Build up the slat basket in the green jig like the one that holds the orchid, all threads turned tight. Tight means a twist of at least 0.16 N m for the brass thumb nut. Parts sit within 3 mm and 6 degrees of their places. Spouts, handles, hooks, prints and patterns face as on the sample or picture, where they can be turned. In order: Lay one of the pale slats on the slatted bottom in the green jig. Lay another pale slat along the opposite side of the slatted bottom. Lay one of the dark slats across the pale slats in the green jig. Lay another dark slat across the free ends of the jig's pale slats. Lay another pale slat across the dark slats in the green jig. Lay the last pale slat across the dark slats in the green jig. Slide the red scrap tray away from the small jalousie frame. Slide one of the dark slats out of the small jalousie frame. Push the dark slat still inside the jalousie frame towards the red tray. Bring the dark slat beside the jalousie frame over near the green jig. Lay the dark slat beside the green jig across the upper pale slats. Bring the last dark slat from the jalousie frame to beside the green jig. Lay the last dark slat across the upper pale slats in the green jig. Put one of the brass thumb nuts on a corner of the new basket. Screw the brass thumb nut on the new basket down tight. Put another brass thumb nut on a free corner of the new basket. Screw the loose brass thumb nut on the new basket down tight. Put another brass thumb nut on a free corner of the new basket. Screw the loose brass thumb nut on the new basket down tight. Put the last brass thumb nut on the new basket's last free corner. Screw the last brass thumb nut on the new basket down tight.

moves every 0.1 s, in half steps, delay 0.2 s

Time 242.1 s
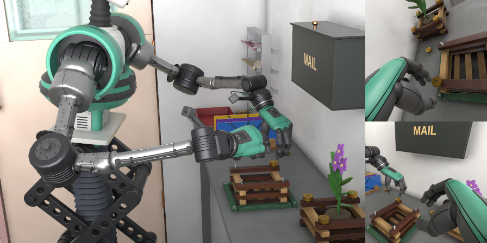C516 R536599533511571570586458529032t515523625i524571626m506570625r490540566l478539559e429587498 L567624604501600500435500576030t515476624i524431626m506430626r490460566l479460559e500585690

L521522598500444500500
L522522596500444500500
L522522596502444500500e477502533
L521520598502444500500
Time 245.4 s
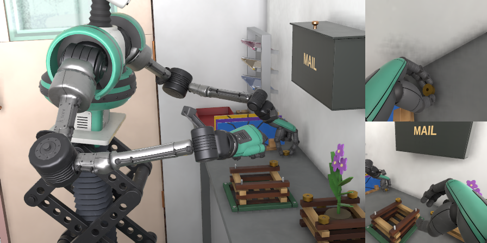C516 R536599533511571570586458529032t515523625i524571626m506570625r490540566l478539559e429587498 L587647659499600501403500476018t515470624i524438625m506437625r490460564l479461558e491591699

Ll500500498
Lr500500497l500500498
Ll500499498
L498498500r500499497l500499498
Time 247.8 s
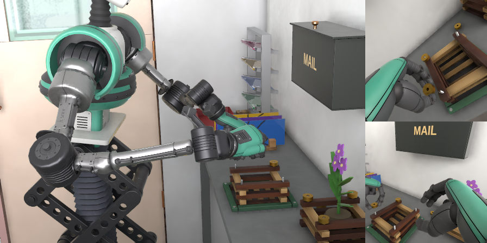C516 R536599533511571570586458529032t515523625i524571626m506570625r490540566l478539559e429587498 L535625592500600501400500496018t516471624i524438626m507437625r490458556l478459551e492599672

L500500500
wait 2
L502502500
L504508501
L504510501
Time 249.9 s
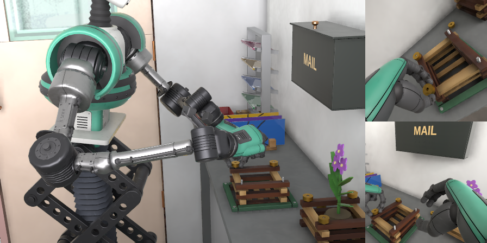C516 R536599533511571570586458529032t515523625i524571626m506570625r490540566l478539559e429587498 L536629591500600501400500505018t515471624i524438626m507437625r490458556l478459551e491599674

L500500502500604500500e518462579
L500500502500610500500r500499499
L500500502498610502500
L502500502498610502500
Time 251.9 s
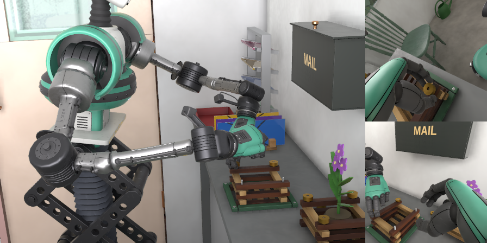C516 R536599533511571570586458529032t515523625i524571626m506570625r490540566l478539559e429587498 L536629591501600501527499596027t517474625i525433626m507432626r490457556l478459551e504582685

L498500500500402500500i499499500r500502506l500501503
L498500498498400500500r500501504l501501506
L498500500498400500500t499500500r500501507l501501504
L500500500500400500500l501501504
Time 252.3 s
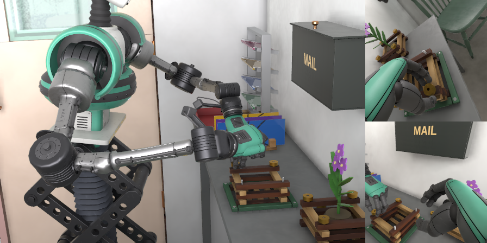C516 R536599533511571570586458529032t515523625i524571626m506570625r490540566l478539559e429587498 L536629591500600501448499586029t516475625i524431626m507431626r490459561l478460556e498586692

L500500500502400498500r500501503
L500500498502400498500r500500502
L500500498502402500500t500496500i500504500m500504500l500500501
L498502500502410500500t500494500i500506500m500506500r500500501e492522420
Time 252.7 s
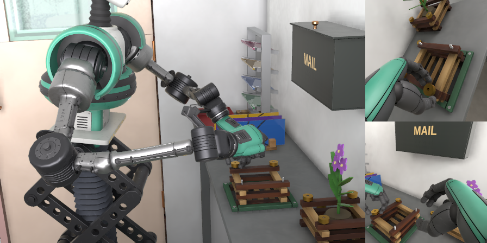C516 R536599533511571570586458529032t515523625i524571626m506570625r490540566l478539559e429587498 L536629591500600500408500539029t515475625i524431626m507431626r490460565l479461559e494595683

L496502501502426500500i500506500
L498500502502456500500t500495500i500506500m500506500
L498500500504482501500t500500499i500506500m500501500
Lt500497499i500502499m499503498
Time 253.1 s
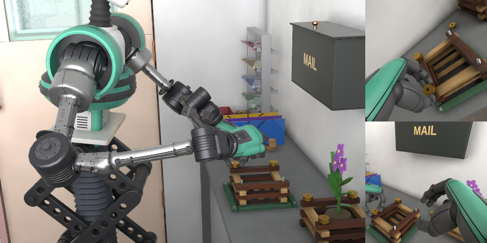C516 R536599533511571570586458529032t515523625i524571626m506570625r490540566l478539559e429587498 L535629591501600500401501487020t515471625i524437626m507436627r490460566l478461560e492599670

Lt501492497i499503498m499505497r500500498l501500498
Lt501489497r500500497
Lt501491498l501500497
L500500502500516500500i499504499r500500497
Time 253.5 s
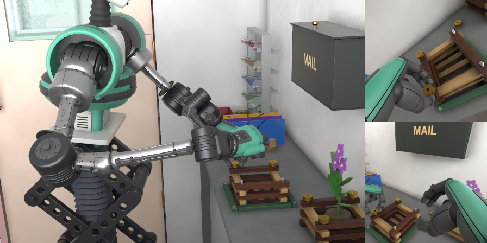C516 R536599533511571570586458529032t515523625i524571626m506570625r490540566l478539559e429587498 L535629591501600501401501486018t515470624i524438625m506436625r490460564l479461558e492599669

L500500502500544502500r500500497l501500497
L500500502500570502500t500491498
L500500502500588500500t500490498i500505499m500505499r500500497l501499498e513474580
L500500502498596500500t499489497m500506498l500500498
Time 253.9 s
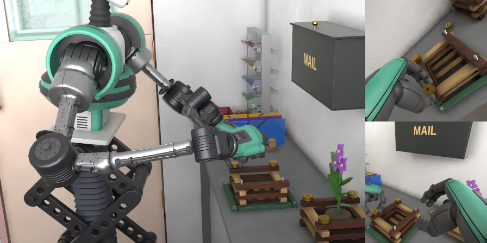C516 R536599533511571570586458529032t515523625i524571626m506570625r490540566l478539559e429587498 L535629591500600502401500515018t516470624i523438625m506436625r490460561l479461555e493597676

L498500502498600502500t499488497i499506498r500499497l500500498
L500500502500600502500l500500498
L500500502500600500500r500499498l500499498
L500500502498598502500t500489497r500499498
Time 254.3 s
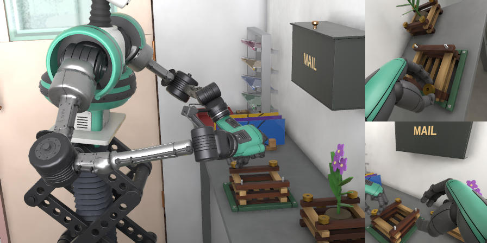C516 R536599533511571570586458529032t515523625i524571626m506570625r490540566l478539559e429587498 L535629591500600502442499582018t515470624i524438625m506436625r490459558l479460553e497590690

L502500502498598502500
L502500502500600502500
L502500500500600502500r499499499l500499499
L502500500500600502500
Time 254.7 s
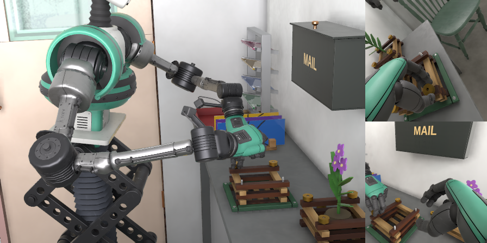C516 R536599533511571570586458529032t515523625i524571626m506570625r490540566l478539559e429587498 L535629591501600502511498599018t515469624i523438625m506436625r490458556l479460551e502582690

L500500500500600502500
L500500500500594502500
L500500500500584502500
L500498498500562500500t499494498i500503499m500503499
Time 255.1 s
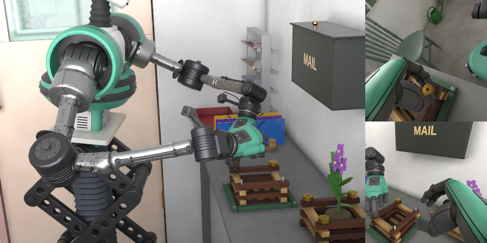C516 R536599533511571570586458529032t515523625i524571626m506570625r490540566l478539559e429587498 L535629591500600501572499570018t516470624i523438625m506436625r490458556l478459551e507579675

L500498498500532500500t500499500i500500501m500501500
L500500498500494500500t500501500i500499500m500499500
L500500500500456500500t500501500i500498500m500498500
L500500502500426500500t500502500i500498500m500497500e486518573
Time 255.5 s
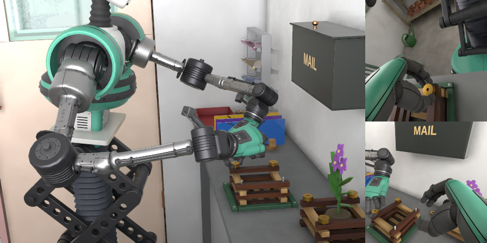C516 R536599533511571570586458529032t515523625i524571626m506570625r490540566l478539559e429587498 L535629591500600500582500557020t516471625i524437626m506435626r490458556l478459551e509577668

L500500502500410500500t500503500i500497500m500497500
L500500500500404500500t500503500i499496500m500497500
L500500500500402500500i499497499
L498498500498402500500r500501502l500501501
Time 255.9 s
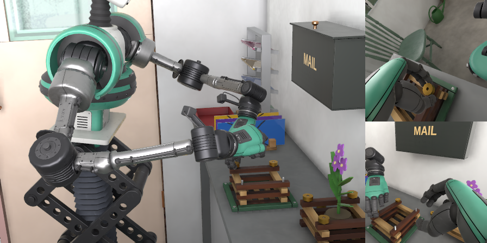C516 R536599533511571570586458529032t515523625i524571626m506570625r490540566l478539559e429586498 L536629591500600501527499596027t515474624i523433625m506431626r490458556l478459551e505581683

L498500500498402500500t500501500i500499500r501503503
L498500500500400500500r500501506l500501504
L498500500500400500500r500501504
L500500500500400500500r500500503l501501506
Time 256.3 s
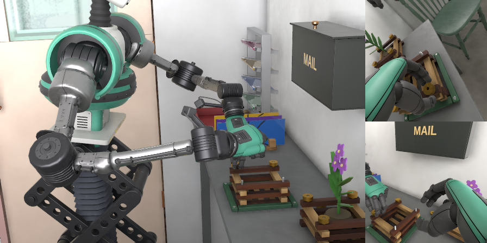C516 R536599533511571570586458529032t515523625i524571626m506570625r490540566l478539559e429587498 L535629591500600501456499590029t515475624i523431625m506431626r490460560l478460553e500584693

L502500498500400500500r500499504
L500498498500400498500r500500504l501501504
L500500500502400498500r500499503e494534427
L500500500502406500500t500495500i501504500m500506500r500500502
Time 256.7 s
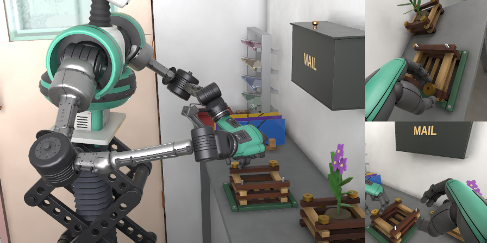C516 R536599533511571570586458529032t515523625i524571626m506570625r490540566l478539559e429586498 L535629591500600500408500539029t515475624i523431625m506431626r490460565l479461559e496592686

L498500500502416500500r500500501l500500501
L496500499502440500500t500495500i500505500m500506500
L498502502504470501500t500495500i500505500m500506499
L498502502t500501500i500502500m500501499
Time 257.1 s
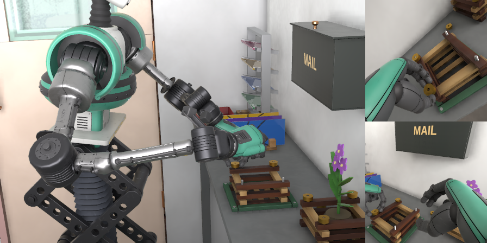C516 R536599533511571570586458529032t515523625i524571626m506570625r490540566l478539559e429587498 L535629591501600500400501490021t515471625i524435625m506435626r490460566l479461560e494597671

Lt500496498m500503498l500500499
Lt501491498i499503499m500504498r500500498l501500498
L500502500500516502500t501488497i499505498m500506498r500500497l501500497
L500500500500544502500t501491498e510486544
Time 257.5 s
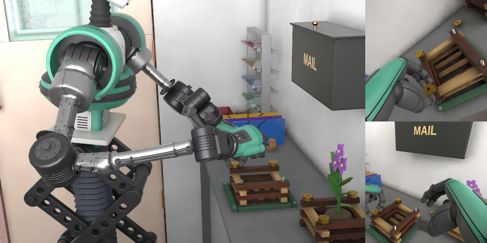C516 R536599533511571570586458529032t515523625i524571626m506570625r490540566l478539559e429587498 L535629591501600501401501487019t515470624i524436626m506436625r490460566l478461559e494598670

L500500502500570500500t501493498i499504499m500504499r500500497l501500497
L500500502500588500500t501492498m500505499r500500497
L500500502500596500500t500490497i499505499m500505498l501499498
L500500502500600502500r500500497l500500498
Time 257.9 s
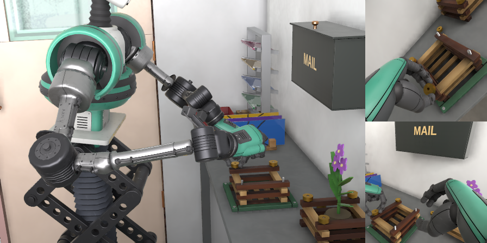C516 R536599533511571570586458529032t515523625i524571626m506570625r490540566l478539559e429587498 L535629591500600501405500532018t516469624i524436625m506437625r490460562l479461556e496594682

L500502502500600502500l500500498e517454553
L502500500498600502500r500499497l500500498
L502500500498598502500l500499498
L502500500498598502500
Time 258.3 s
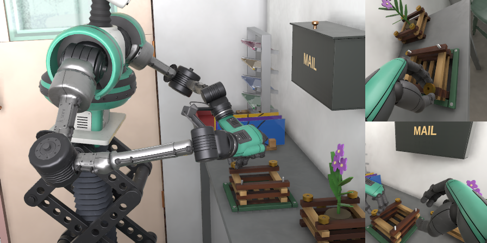C516 R536599533511571570586458529032t515523625i524571626m506570625r490540566l478539559e429587498 L535629591500600502458498591018t516469624i524436625m506437625r490459558l479461553e499585692

L502500500500598500500r499499498l500499499
L502500500500600500500
L502500500500600502500
L502500498500600502500r500498499l500499499
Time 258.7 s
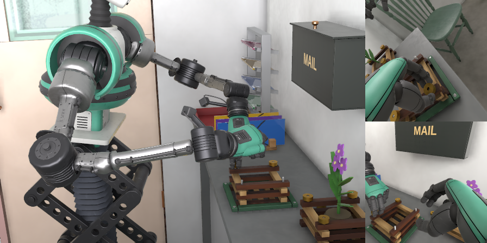C516 R536599533511571570586458529032t515523625i524571626m506570625r490540566l478539559e429587498 L536629591501600501528499596018t516469624i524436625m506437625r490458557l479459552e504580687

L500500498500594502500
L500500498500584502500
L498500500500562500500t499495499i499503499m500502499r500501500
L498500500500532500500t499500500i500501500m500500501l500501501
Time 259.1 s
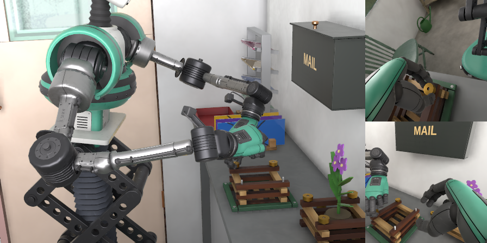C516 R536599533511571570586458529032t515523625i524571626m506570625r490540566l478539559e429587498 L536629591500600500576500565018t516469624i524436625m507437625r490457556l478458551e509576670

L498500500502494500500t500501500i500499500m500499500
L498500502502456500500t500501500i500498500m500498500
L498502502500428500500t500502500i500497500m500497500e488518573
L500500502500410500500t501502500i500497500m500497500
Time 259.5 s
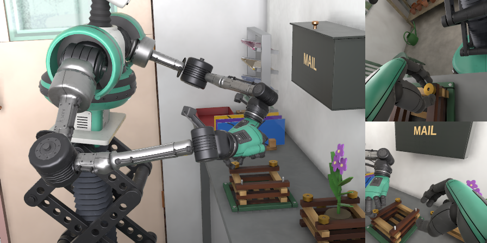C516 R536599533511571570586458529032t515523625i524571626m506570625r490540566l478539559e429587498 L536629591500600501576500565021t515472624i524435625m507436625r490458556l478459551e509577670

L500500502500402500500t501503500i500497500m500497500
L498498500500400500500t501502500r500500501
L498498500498402500500t500501500m500498500r500501502l500500503
L498500500498402500500t499501500r500501506l501501503
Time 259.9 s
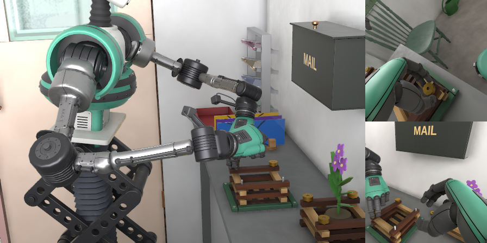C516 R536599533511571570586458529032t515523625i524571626m506570625r490540566l478539559e429587498 L536629591500600502509498600028t516474624i524431625m507432625r490458557l478459552e504580687

L498500500500402500500r500501505l501501506
L498498498500402500500
L500498498500400498500r500500502l501501504
L500500498500400498500r500500502l500500502
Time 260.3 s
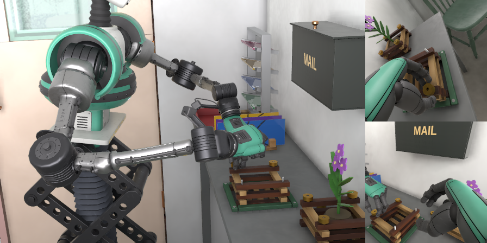C516 R536599533511571570586458529032t515523625i524571626m506570625r490540566l478539559e429587498 L535629591500600501442499581029t515475624i524431625m507431625r490459562l478461557e500584693

L500500500500400500500r500500502
L502500500502400500500r500500502l500500501e494534427
L500500500502406500500t500495500i499505500m500505500r500500502
L498500500504416499500
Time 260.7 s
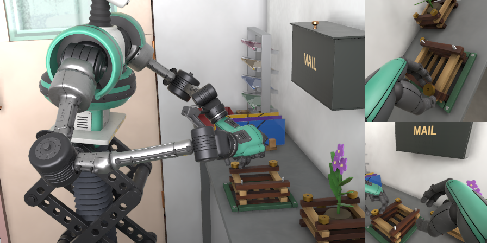C516 R536599533511571570586458529032t515523625i524571626m506570625r490540566l478539559e429587498 L535629591499600500405500531029t515475624i524431625m507431625r490459564l478461559e497592683

L496500499504438501500i500505500m500506500
L498500500502470500500t500501500i500505500m500506500
L498500500502492500500i500505500m500501500
Lt501496499i500501500m500502499
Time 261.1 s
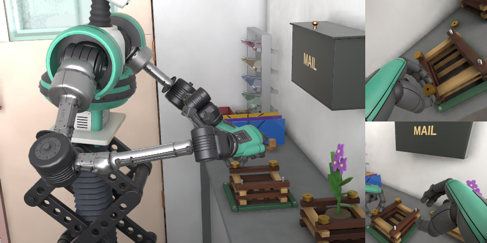C516 R536599533511571570586458529032t515523625i524571626m506570625r490540566l478539559e429587498 L535629591500600500401500487021t515472625i524436626m507436626r490460566l478461560e495596671

Lt501490498i499501499m499503498r500500499l501500499
L498502500500504500500t501491498r500500497l501500497
L500500500500526500500t501492498i499503499
L502500502502556502500t501492498m500504498r500500497e511482554
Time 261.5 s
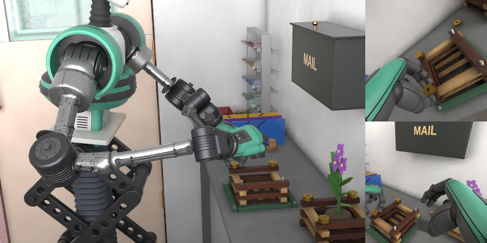C516 R536599533511571570586458529032t515523625i524571626m506570625r490540566l478539559e429587498 L535629591500600501401501488019t515471624i523436625m506437625r490460565l479461559e495596671

L502500502502580502500i500504499r500500497l501500497
L500500502500592500500t500491498i500505499
L500500502498598500500t499490498m500504499r500500497e510462574
L500500502498598502500t499489497i499506498r500499497l500500498
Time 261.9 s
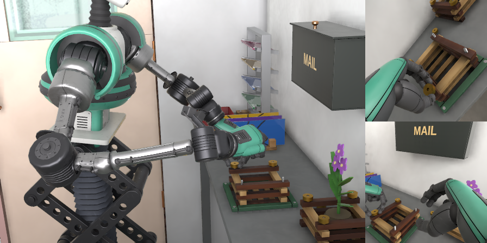C516 R536599533511571570586458529032t515523625i524571626m506570625r490540566l478539559e429587498 L535629591500600502408499539019t516471624i524436625m506438625r490460561l479461555e497591683

L500500502500598502500l500500498
L502500502500600502500m500505498r500499498l500499498
L502500500498600502500
L502500500498598502500r499499498
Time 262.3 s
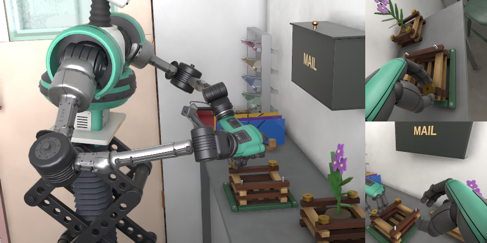C516 R536599533511571570586458529032t515523625i524571626m506570625r490540566l478539559e429587498 L535629591500600502457498590018t515470624i524436625m506437625r490459558l479461553e501582693

L502500500498598502500
L502500500500600502500l500499499
L502500500500600502500
L500500500500600502500
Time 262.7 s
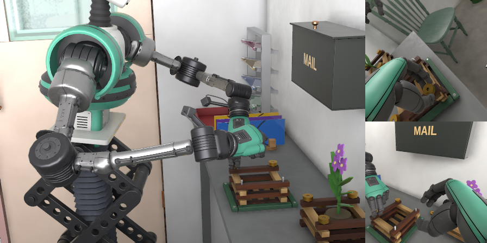C516 R536599533511571570586458529032t515523625i524571626m506570625r490540566l478539559e429586498 L535629591500600501535499594018t515470624i524437625m506437625r490458556l479459552e506578686

L500498500500590502500
L500498500500578502500t500492498i499505499m500504499r500499500l500499500
L500498500500550500500t500497499i500502499m500501499
Lt500501500i500499500m500499500r500501500l500501500
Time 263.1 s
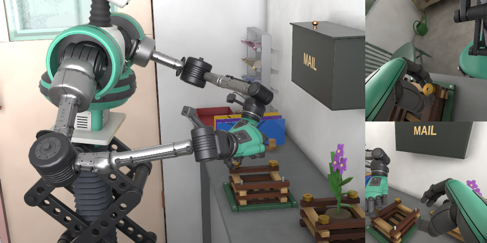C516 R536599533511571570586458529032t515523625i524571626m506570625r490540566l478539559e429586498 L535629591500600500580500561018t515470624i524436625m506437625r490458556l478459551e509575669

L500500500500478500500t500501500i500499500r500501500l500501500
L500500500500442500500t500502500i500498500m500498500
L500500502500418500500t500502500i500497500m500497500e487516583
L500500502500408500500t500503500i500497500m500497500
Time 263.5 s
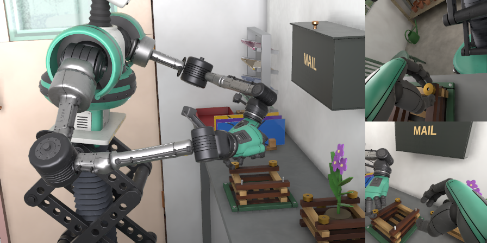C516 R536599533511571570586458529032t515523625i524571626m506570625r490540566l478539559e429586498 L536629591500600501567499574023t514472624i524435625m506435625r490459556l478459551e509576672

L498500502500402500500t500502500
L498498500500400500500m500498500
L498498500500402500500r500502503l501500502
L498500500498402500500i500499500r500501506l501501505
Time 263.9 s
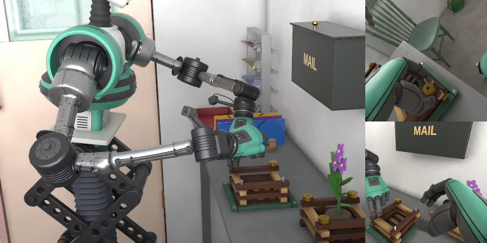C516 R536599533511571570586458529032t515523625i524571626m506570625r490540566l478539559e429587498 L536629591500600502511498599027t514474624i524432625m506433625r490459556l478459551e505578689

L498500500498400500500r500501505l501501504
L498500500500400500500r500500503
L500498498500400498500r500500502l500500502
L500500498500400498500r500500502
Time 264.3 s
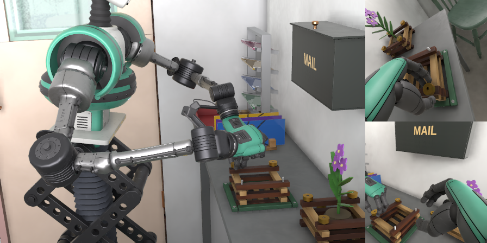C516 R536599533511571570586458529032t515523625i524571626m506570625r490540566l478539559e429587498 L535629591499600501443499582028t514475624i524431625m506432625r490460562l479460556e501583693

L500500500502400500500r500500502e494536437
L500500500502402500500t501498500i500502500m500502500r500500503l501501503
L500500500502410498500t501496500i500505500m500505500
L498500500502422500500
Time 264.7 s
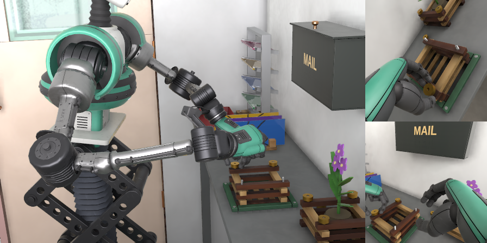C516 R536599533511571570586458529032t515523625i524571626m506570625r490540566l478539559e429587498 L535629591500600500403500524028t515474624i524431625m506432625r490460564l478461558e498591681

L498500500504452501500t500501500i500505500m500505500
L498500500504480501500i500505500m500505500
L498502502i500505500m500501500
Li500506500m500500499
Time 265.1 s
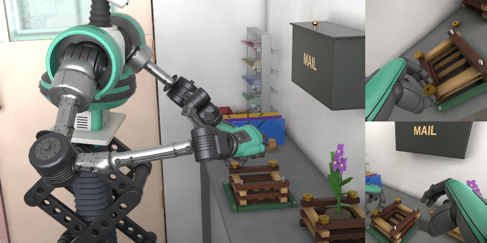C516 R536599533511571570586458529032t515523625i524571626m506570625r490540566l478539559e429587498 L535629591500600501401500487021t515474624i524438626m506437626r490460566l479461560e497594671

L498502502502504500500t500497500i499502500m500503499
L498500500500528500500t501492498i499503498m500505498r500499498l500499498e508488527
L498502502500556502500t501488497i498505497m500507497r500500497l501500497
L500502502500578502500m500506498
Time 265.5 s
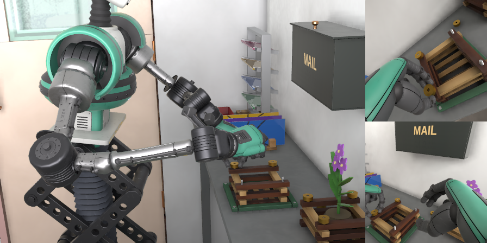C516 R536599533511571570586458529032t515523625i524571626m506570625r490540566l478539559e429587498 L535629591501600501400501495020t515473624i524439626m506438625r490460566l479461559e498593673

L500500502500592502500t500490498i499506498m500506498r500500497l501500497
L500500502500598500500r500500497e510460574
L499500504500600500500l500500497
L499500504500600502500r500500497l500500498
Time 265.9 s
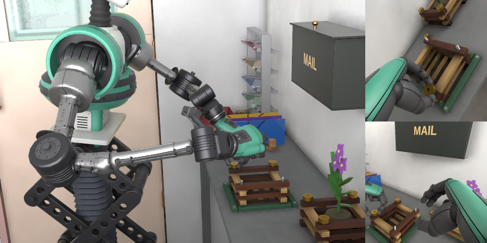C516 R536599533511571570586458529032t515523625i524571626m506570625r490540566l478539559e429587498 L535629591500600502416499554018t516472624i524439625m507438625r490460562l479461556e499587688

L499500504500600502500
L499500504498598502500m499507498r500499497l500499498
L502500502498598502500
L502500502500600502500
